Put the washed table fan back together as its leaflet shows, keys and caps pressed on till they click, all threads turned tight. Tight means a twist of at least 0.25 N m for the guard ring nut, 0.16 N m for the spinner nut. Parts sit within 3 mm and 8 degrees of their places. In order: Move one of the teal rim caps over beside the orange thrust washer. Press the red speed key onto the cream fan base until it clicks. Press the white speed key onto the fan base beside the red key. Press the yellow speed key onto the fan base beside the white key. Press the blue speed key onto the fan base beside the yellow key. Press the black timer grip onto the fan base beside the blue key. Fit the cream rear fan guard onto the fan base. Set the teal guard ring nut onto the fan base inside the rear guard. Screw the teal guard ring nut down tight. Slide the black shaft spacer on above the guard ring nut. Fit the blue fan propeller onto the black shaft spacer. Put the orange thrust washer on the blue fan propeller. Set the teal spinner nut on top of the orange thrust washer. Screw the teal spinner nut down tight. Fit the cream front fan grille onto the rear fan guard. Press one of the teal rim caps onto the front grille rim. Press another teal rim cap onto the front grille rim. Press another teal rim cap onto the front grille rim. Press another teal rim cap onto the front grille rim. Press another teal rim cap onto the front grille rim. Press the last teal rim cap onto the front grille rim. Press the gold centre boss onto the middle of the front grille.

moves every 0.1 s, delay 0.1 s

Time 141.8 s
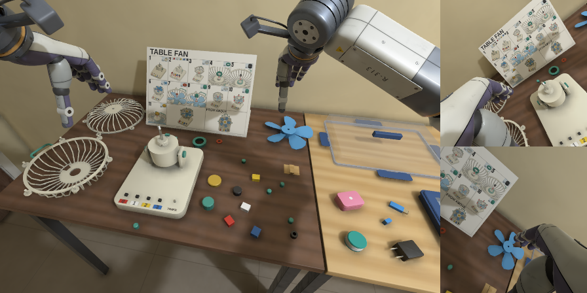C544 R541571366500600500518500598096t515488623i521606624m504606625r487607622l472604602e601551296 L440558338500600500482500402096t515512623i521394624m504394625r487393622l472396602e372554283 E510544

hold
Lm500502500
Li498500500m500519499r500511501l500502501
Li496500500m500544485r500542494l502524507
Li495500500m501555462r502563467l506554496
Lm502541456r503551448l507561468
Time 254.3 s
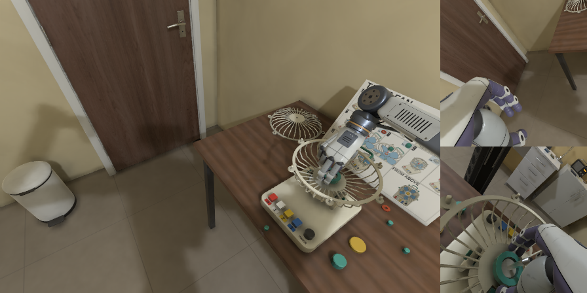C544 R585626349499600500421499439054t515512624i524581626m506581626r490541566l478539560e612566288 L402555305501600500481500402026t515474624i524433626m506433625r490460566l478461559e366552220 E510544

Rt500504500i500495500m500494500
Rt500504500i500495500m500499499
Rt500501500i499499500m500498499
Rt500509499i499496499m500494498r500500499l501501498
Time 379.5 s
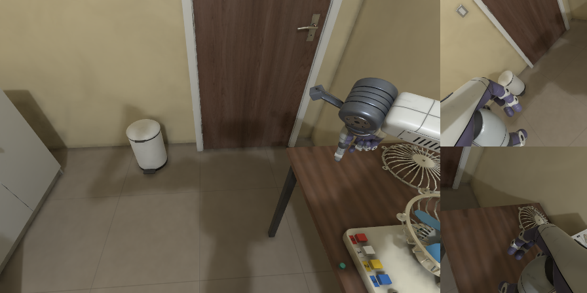C544 R585603349500600500577500564042t515518625i524575626m506575625r490540566l478539560e627554272 L402555305501600500481500402026t515474624i524433626m506433625r490460566l478461559e366552223 E510544

B498500535
B499500520
hold
hold
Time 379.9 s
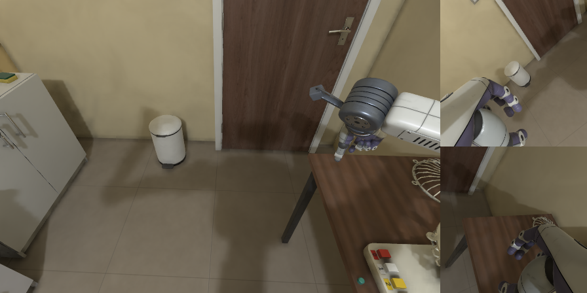C544 R585603349500600500577500564042t515518625i524575626m506575625r490540566l478539560e626554274 L402555305501600500481500402026t515474624i524433626m506433625r490460566l478461559e366552220 E510544

hold
hold
hold
hold
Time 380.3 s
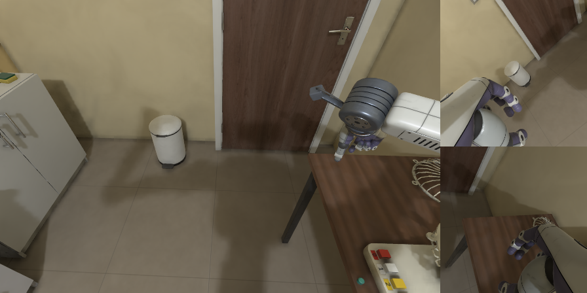C544 R585603349500600500577500564042t515518625i524575626m506575625r490540566l478539560e626554274 L402555305501600500481500402026t515474624i524433626m506433625r490460566l478461559e366552220 E510544

hold
hold
E495500
E476498
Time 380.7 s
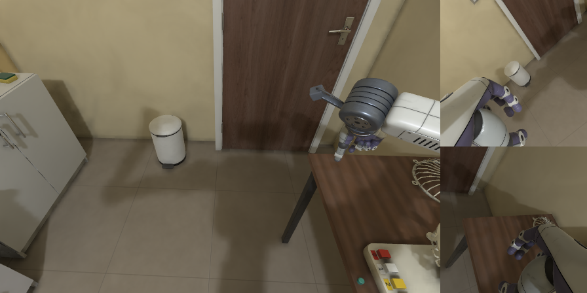C544 R584603349500600500576500565042t515518625i524575626m506575625r490540566l478539560e626554275 L402555305501600500482500402026t515474624i524433626m506433625r490460566l478461559e366551219 E510544

E445496
E409492
E380490
E361489
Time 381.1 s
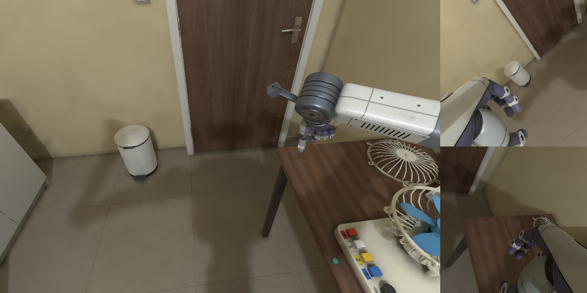C543 R555604364500600500560500580042t515518625i524575626m506575625r490540566l478539560e612554301 L387555280501600500504500400026t515474624i524433626m506433625r490460566l478461559e371552189 E497543

E356489
E367489
E392491
E428494
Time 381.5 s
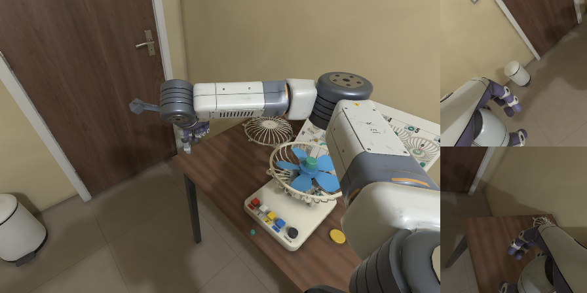C540 R464605369500600500501500600042t515518625i524575626m506575625r490540566l478539560e548556351 L378556202500600501562500422026t515474624i524433626m506433625r490460566l478461559e420553119 E461540

hold
hold
hold
hold
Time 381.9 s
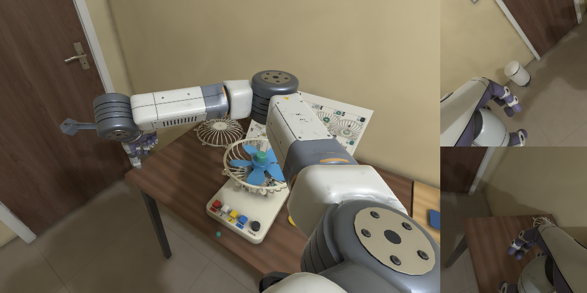C539 R446605363500600500488500599042t515518625i524575626m506575625r490540566l478539560e531556356 L383557186500600501572500431026t515474624i524433626m506433625r490460566l478461559e435553109 E453539

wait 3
Rt508504500i500507500m500502500
Rt535521496i501523498m500515503r500497508l501499502
Rt551542482i503551486m500537501r497515541l499502521
Rt544560465i502556475m499560489r493563552l490529543
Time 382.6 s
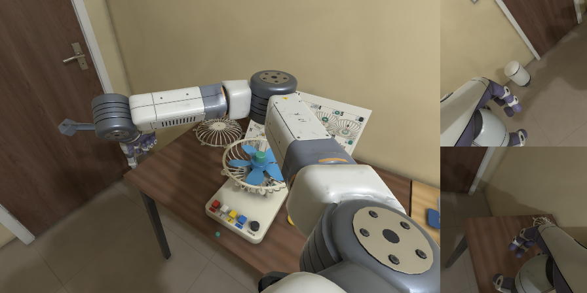C539 R446605362500600500488500599044t537529624i525591625m506585628r490538572l479538562e531556356 L383557185500600501572500431026t515474624i524433626m506433625r490460566l478461559e435553109 E453539

Rt510565455i501540476m498554481r493597527l480573530
Rt489547466i500518485m498538477r495589490l483577505
Rt490521483i500507492m499516486l487550485
Rt493506497i501501499m500504496r500514488l497516489
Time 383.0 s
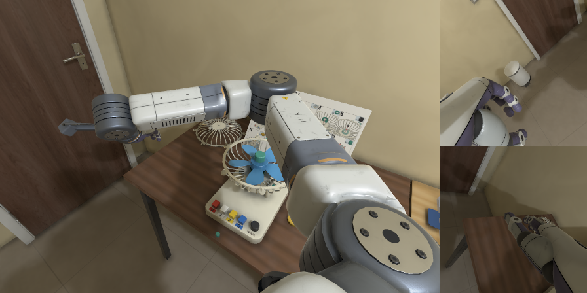C539 R446605362500600500488500599030t561601576i526641599m504650606r482641602l460616592e531556356 L383557185500600501572500431026t515474624i524433626m506433625r490460566l478461559e435553109 E453539

Rt496495507i502493507m500466519r501488509l499499500
Rt490488514i502479518m500411511r504435520l504473514
Rt482482516i502474519m501396468r507400489l514432504
Rt478482513m501430439r506416447l518425469
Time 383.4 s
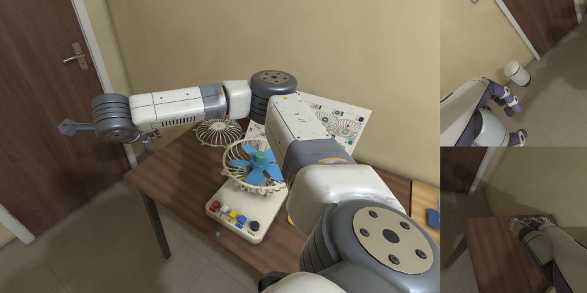C539 R446605362500600500488500599000t553593587i528628611m504585625r485600621l462601600e531556356 L383557185500600501572500431026t515474624i524433626m506433625r490460566l478461559e435553109 E453539

Rt483491505i500489505r504460443l512451452
Rt491496501i500493503m500499480l506486464
Rt497497499m500501495l503500489
Rt499497501r500501496l501501495
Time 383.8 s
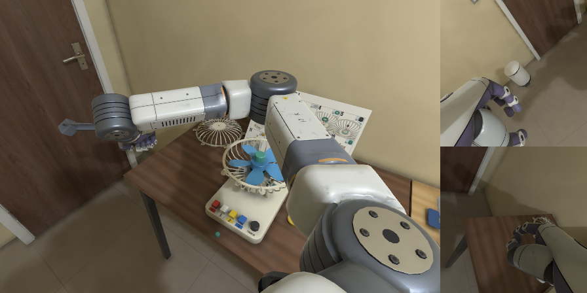C539 R446605362500600500488500599000t533580594i529611621m505540565r490537562l478536558e531556356 L383557185500600501572500431026t515474624i524433626m506433625r490460566l478461559e435553109 E453539

R505505509500500499500t500498501
R513512522500500497500t500499500r500500498l500500498
R521520537501501496500r500500499l500500499
R525523545501501495500
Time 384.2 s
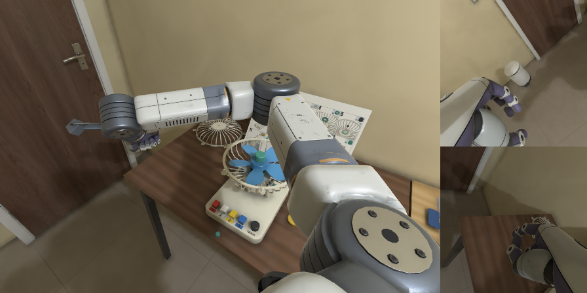C539 R450609369503600500488500599000t533578595i529610621m505541564r490537559l478537555e535557357 L383557185500600501572500431026t515474624i524433626m506433625r490460566l478461559e435553109 E453539

R527526548501501495500e521506500
R528526549501500494500e518504500
R528526548501500494500
R528525548501501494500
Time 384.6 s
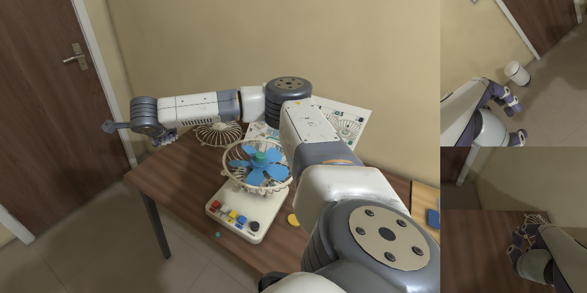C539 R460618387511599501488500599000t533578594i529610621m505541564r490538559l478537554e541559357 L383556185500600501572500431026t515474624i524433626m506433625r490460566l478461559e435553109 E453539

R528525549501501495500
R528526549501501494500
R528526549501500494500e503508499
R527526548502501494500e496506500
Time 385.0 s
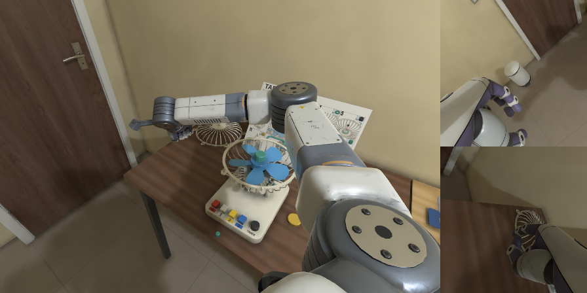C539 R470627403517598501490501599000t533578594i529610621m505541564r490538559l478537554e544562356 L383556185500600501572500431026t515474624i524433626m506433625r490460566l478461559e435553109 E453539

R527526549502501494500
R526528548502501494500
R526529547501500494500
R525531545501500494500
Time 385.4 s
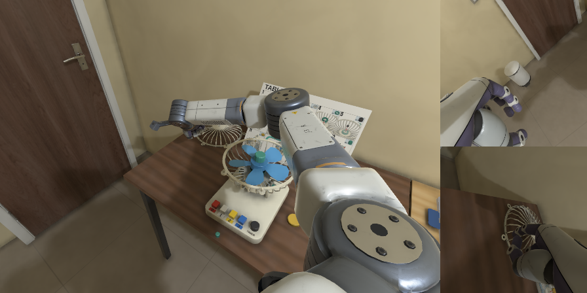C539 R482639424526596502491501600000t533578594i529610621m505541564r490538559l478537554e540567356 L383557185500600501572500431026t515474624i524433626m506433625r490460566l478461559e435553109 E453539

R519532535501500495500
R511532522502501496500
R504524509
R500512503
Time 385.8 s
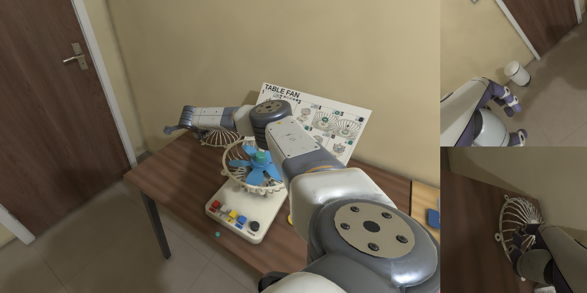C539 R488650434532595503491500600000t533578594i529610621m505541564r490538559l478537554e533574355 L383557185500600501572500431026t515474624i524433626m506433625r490460566l478461559e435553108 E453539

hold
hold
hold
hold
R499509500
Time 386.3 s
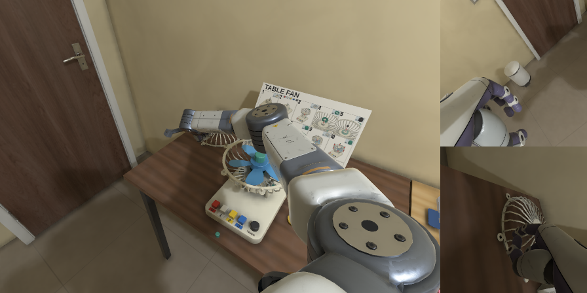C539 R488651434532595503492500600000t533578594i529610621m505541564r490538559l478537554e532575355 L383557185500600501572500431026t515474624i524433626m506433625r490460566l478461559e435553109 E453539

R499517499
R498522499
R499519500e490507497
R499515500
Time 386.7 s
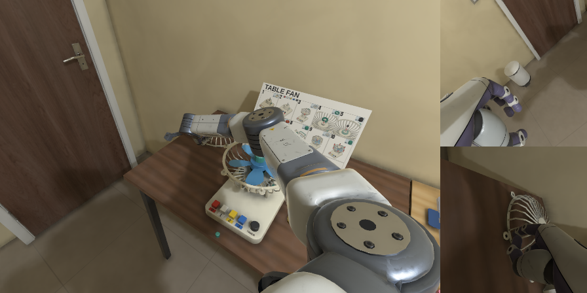C539 R488656434532595503492500600000t533578594i529610621m505541564r490538559l478537554e529578354 L383557185500600501572500431026t515474624i524433626m506433625r490460566l478461559e435553109 E453539

R500511500
R500507499
hold
hold
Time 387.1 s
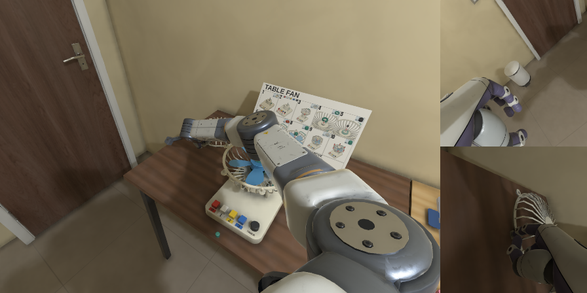C539 R487659434531595504492499600000t533578594i529610621m505541564r490538559l478537554e528579354 L383557185500600501572500431026t515474624i524433626m506433625r490460566l478461559e435553109 E453539

hold
hold
R499503496i501498501
R498503490
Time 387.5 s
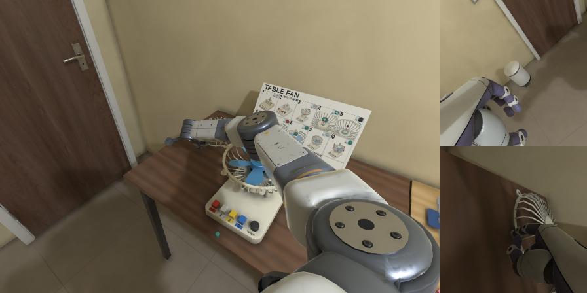C539 R487660434531595504492498600000t533578594i528611621m505541564r490538559l478537554e528579354 L383557185500600501572500431026t515474624i524433626m506433625r490460566l478461559e435553109 E453539

R495503484
R494502480498500499500
R493502478i501495502
R492502477
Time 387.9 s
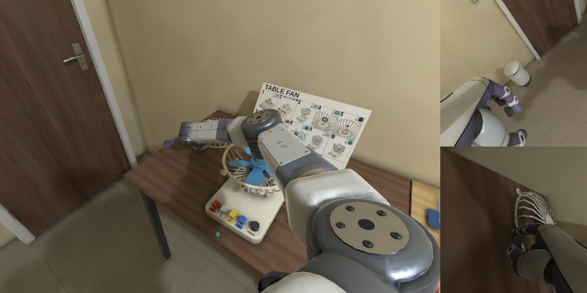C539 R486660429531595504492498600000t533578594i528613620m505541564r490538559l478537554e530578354 L383557185500600501572500431026t515474624i524433626m506433625r490460566l478461559e435553109 E453539

R493502477
R493502478i502495502
R494502481i502494502
R495501485
